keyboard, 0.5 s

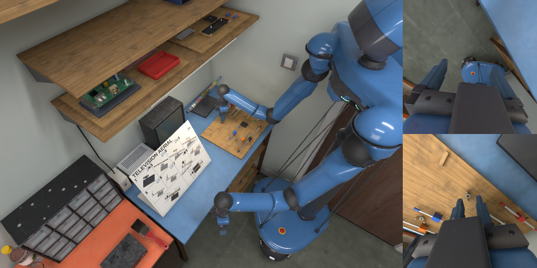R 86 1129 1059, 0 100 0, -18 -1 98, 28. L 46 1120 384, 0 100 0, -4 0 100, 94. Base. Camera 1196, -3 77 63, 100 4 0

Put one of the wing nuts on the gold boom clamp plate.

R> d3 f9 s6 e1
